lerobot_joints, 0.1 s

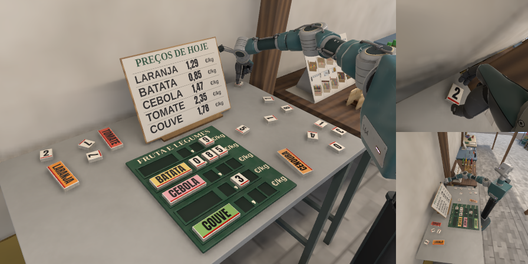R joints 73 78 -97 48 64 -63 88, 382 -783 920, 1 0 -100, -24 -97 0, 54, tips 15 13 124, 24 81 125, 7 81 125, -10 41 66, -21 39 59. Torso joints 751. Base. Camera 450 584 1536, 8 -81 -58, -99 -12 3
{"j1.pos": 72.8, "j2.pos": 78.4, "j3.pos": -96.9, "j4.pos": 48.4, "j5.pos": 63.5, "j6.pos": -62.6, "j7.pos": 88.5, "grip.pos": 56, "thumb_x.pos": 15.1, "thumb_y.pos": 12.5, "thumb_z.pos": 124.4, "index_x.pos": 24.2, "index_y.pos": 80.9, "index_z.pos": 125.5, "middle_x.pos": 6.8, "middle_y.pos": 81.3, "middle_z.pos": 125.2, "ring_x.pos": -9.6, "ring_y.pos": 40.5, "ring_z.pos": 65.6, "little_x.pos": -21.5, "little_y.pos": 39.4, "little_z.pos": 59.5, "t1.pos": 750.8, "forward.pos": 0.0, "left.pos": 0.0, "turn_left.pos": 0.0}

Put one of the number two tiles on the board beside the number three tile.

{"j1.pos": 71.7, "j2.pos": 77.6, "j3.pos": -97.0, "j4.pos": 47.1, "j5.pos": 64.3, "j6.pos": -61.7, "j7.pos": 88.7, "grip.pos": 56, "thumb_x.pos": 15.2, "thumb_y.pos": 12.4, "thumb_z.pos": 124.4, "index_x.pos": 24.1, "index_y.pos": 80.3, "index_z.pos": 125.5, "middle_x.pos": 6.8, "middle_y.pos": 81.5, "middle_z.pos": 125.2, "ring_x.pos": -9.6, "ring_y.pos": 40.4, "ring_z.pos": 65.1, "little_x.pos": -21.3, "little_y.pos": 39.5, "little_z.pos": 59.4, "t1.pos": 750.8, "forward.pos": 0.1, "left.pos": 0.0, "turn_left.pos": 0.0}
